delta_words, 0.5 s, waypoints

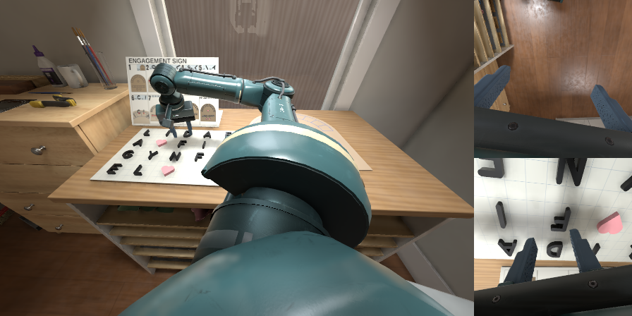R -204 309 514, -7 95 30, -96 2 -28, 45. L -386 60 -143, 0 100 0, -31 0 -95, 110. Base. Head -72 40. Camera 1196, 0 64 76, 100 0 0

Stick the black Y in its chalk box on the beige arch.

R left 106 down 13 near 51 tipaway 5 cw 20 tipleft 1 L right 0 B500500500
